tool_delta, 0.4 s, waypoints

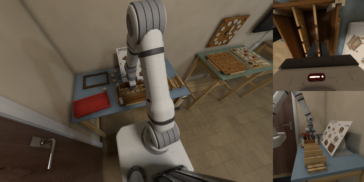R -39 674 494, 0 100 0, -26 0 96, 20. Base. Camera 738, 0 83 56, 100 0 0

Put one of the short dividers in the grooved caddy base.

R500500462500500500500
